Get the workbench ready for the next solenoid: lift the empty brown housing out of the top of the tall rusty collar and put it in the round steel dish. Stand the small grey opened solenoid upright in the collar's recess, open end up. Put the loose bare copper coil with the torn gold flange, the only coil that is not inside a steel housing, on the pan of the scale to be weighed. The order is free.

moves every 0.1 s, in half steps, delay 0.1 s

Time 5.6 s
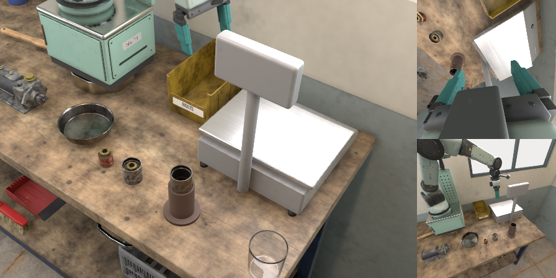C544 R503652480516599497580488560094e423567512

hold
R494500497500506500500
R483498493501516502500
R474500489502526504500
R469502485505534504500
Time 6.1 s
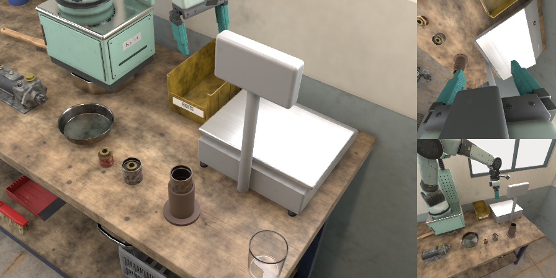C544 R501651479515599496584489553094e422566513

R467508481507538505500
R469516480507538505500
R474524480507536505500
R474528480509538504500
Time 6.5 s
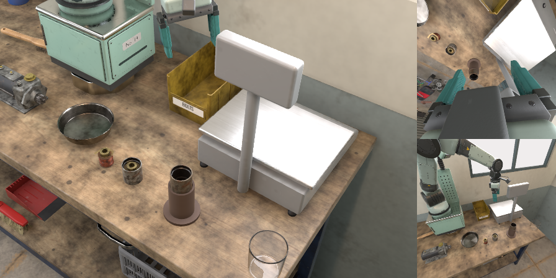C544 R493655474511599498596490525094e422566513

R475528479511538503500
R475530479510538502500
R475528479510536502500
R477528478510538502500
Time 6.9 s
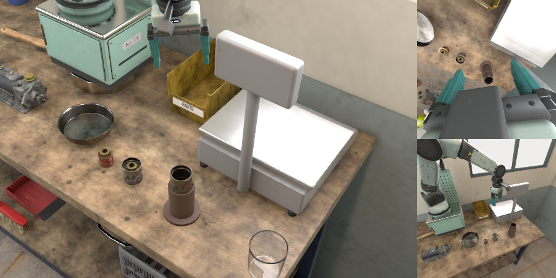C544 R488661470509600503600491497094e422568510

R479530477512538501500
R483530477511536499500
R485528476509536500500
R487528475509538500500
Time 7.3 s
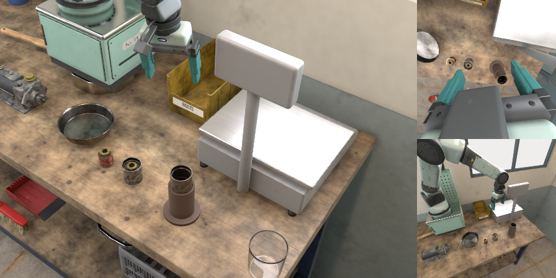C544 R485667465511599508596492472094e421571506

R490528473510538497500
R492530472510538497500
R497530472510536497500
R501530472509536495500
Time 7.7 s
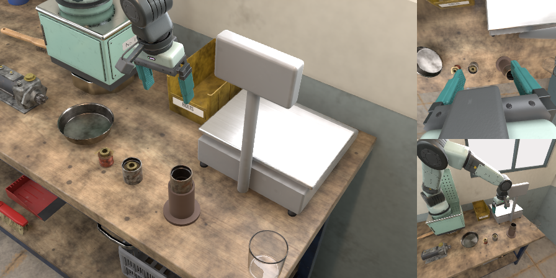C544 R483673460515598511584494446094e421575502

R503528471507538496500
R505528470507540496500
R507530469506536495500
R506530468508536494500
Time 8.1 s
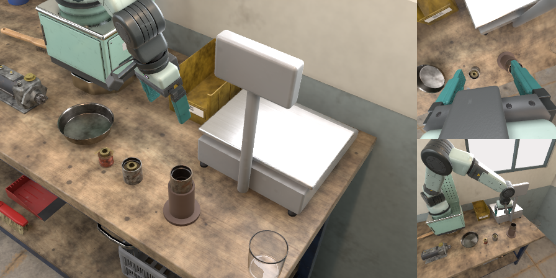C544 R484680453522597512563495422094e421582496

R506528468508538494500
R507528467505540493500
R509530466504538491500
R508528464504538491500
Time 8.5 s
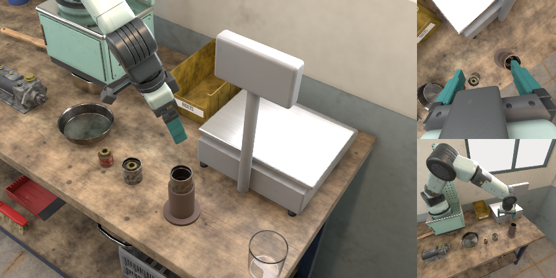C544 R485686446530595509539497408094e421587492

R507530462505538493500
R508528464503536494500
R508528464503538492500
R507528462502538490500
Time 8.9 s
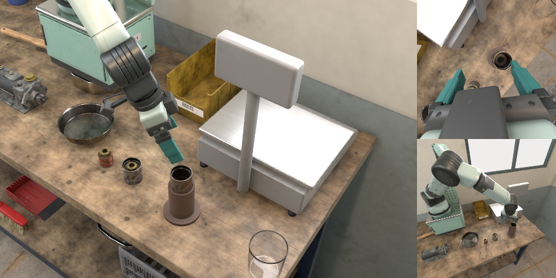C544 R487692438538593503511499401094e422592488

R508526464502534490500
R507522469501530493500
R505518475502524495500
R506514481500518496500
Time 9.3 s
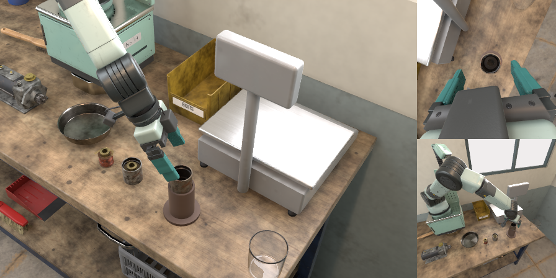C544 R488697431543590495489500401094e422596486

R502510487501512497500
hold
hold
hold
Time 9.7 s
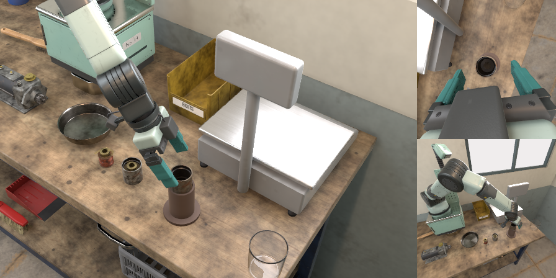C544 R488698430543590493484500401094e423597485

hold
hold
R501500502
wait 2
R502502499500500500478
R506518499
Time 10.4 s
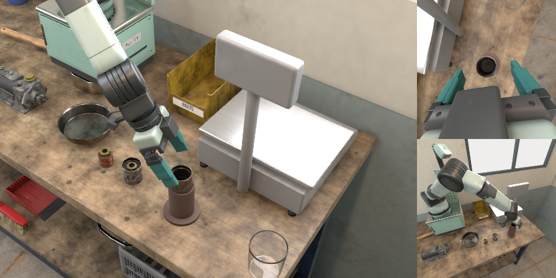C544 R488698430543590493484500401094e423597485

R513536500
R516542501
R516540501
R511530499
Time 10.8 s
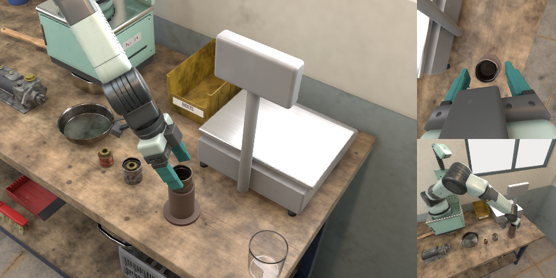C544 R491704430543590493484500401072e425601483

R506522499
hold
hold
R500500500
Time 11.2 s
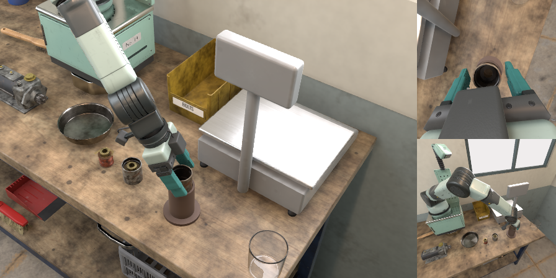C544 R492709429543590493484500401072e426604482

R500500500498500501464
hold
R500500500500500500500
hold
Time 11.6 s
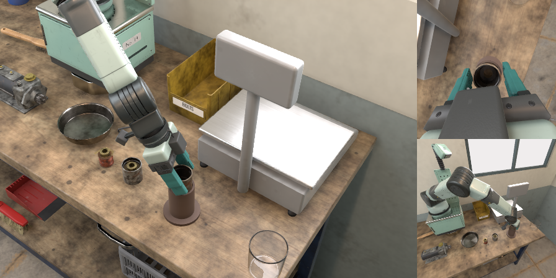C544 R492709429543590492484500401056e427604482

hold
hold
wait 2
R500478500
R497458504
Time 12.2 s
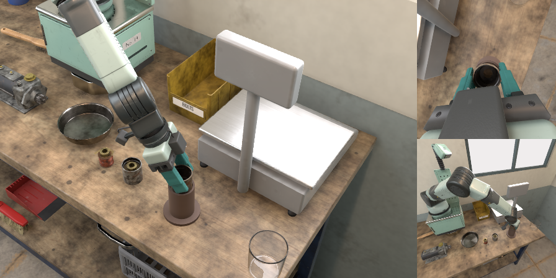C544 R492709430543590493484500401049e427604482

R485454515500496500500
R467464531500492500500
R445478549499488498500
R429492567500484500500
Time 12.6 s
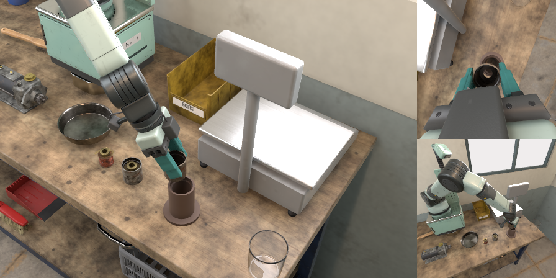C544 R486700436544590494488499401049e419595486

R422506575502482499500
R423510577502482499500
R420514576501482502500e437480522
R421516578501482502500e441482524
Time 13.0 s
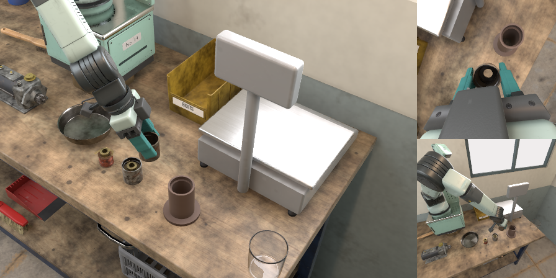C544 R471702450544590500500500400049e407591490

R421516578502482499500e436488525
R423516577500484500500e434490526
R421516578501484502500e435492527
R422516579501484502500e439494530
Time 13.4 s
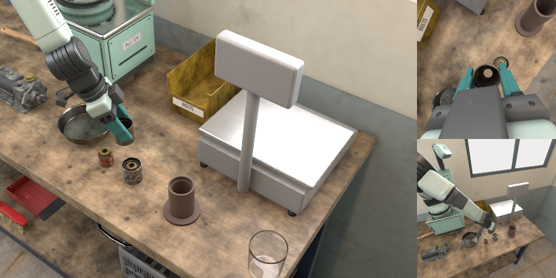C544 R455705466543590505512500401049e394588495

R421518578500484500500e440496532
R421518578500484500500
R425520576502486499500
R430522573503486501500
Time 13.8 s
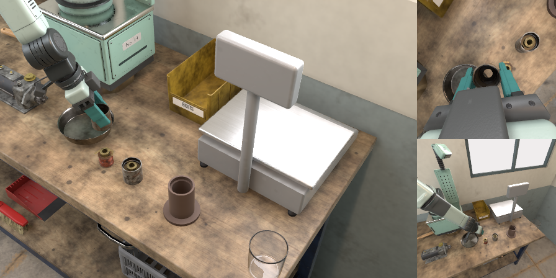C544 R436710485543590510525500403049e377587504

R440526563500488500500
R453528548500490500500
R466528534
R481522519500496500500
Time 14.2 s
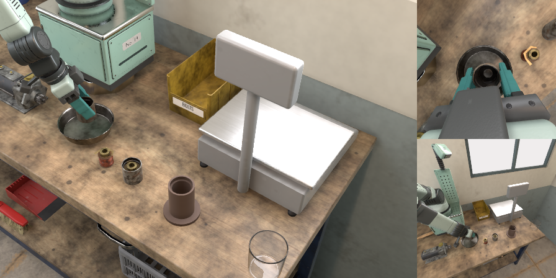C544 R426716496542590514531500405049e370590507

R491514509
hold
hold
hold
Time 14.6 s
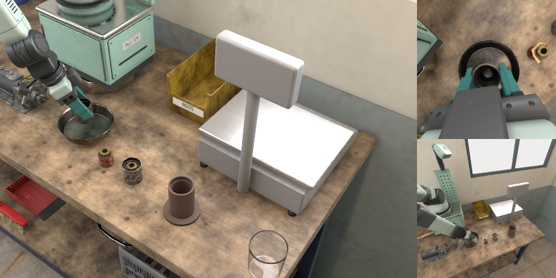C544 R425718497542590514533500405049e369592506

R499514498
R499532498
R500536500
R500528500
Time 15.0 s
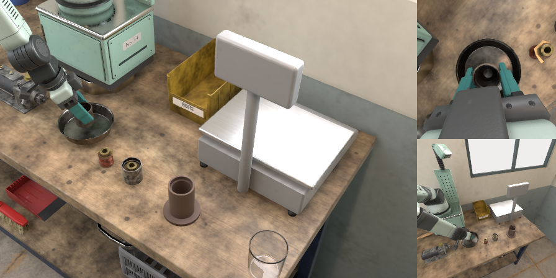C544 R425723497542590514533500405049e369596503

R500520500
R500514500
R500508500
R500502500500500500518
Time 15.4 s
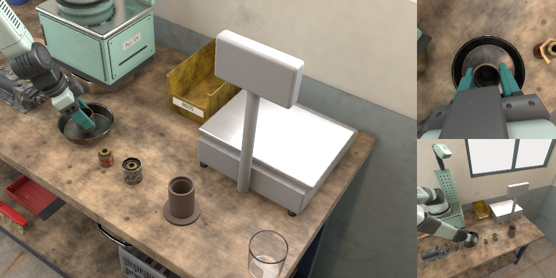C544 R425726497542590514532500405049e369599500

hold
hold
hold
hold
